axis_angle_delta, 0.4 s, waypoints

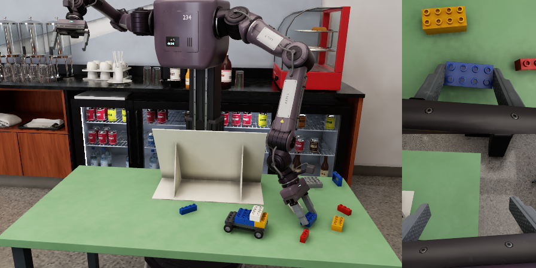R 345 -394 545, 60 28 -75, 46 -89 4, 110. L 327 590 25, 11 56 -82, 98 -20 -1, 63. Base. Camera 1428 721 633, -86 -42 -29, -44 90 1

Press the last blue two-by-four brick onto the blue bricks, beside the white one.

right position: 0.0 0.0 0.0
left position: 1.7 -2.6 5.3; rotation: -0.02 0.01 1.00 3.1; gripper: 5.2
base: 0.0 0.0 0.0
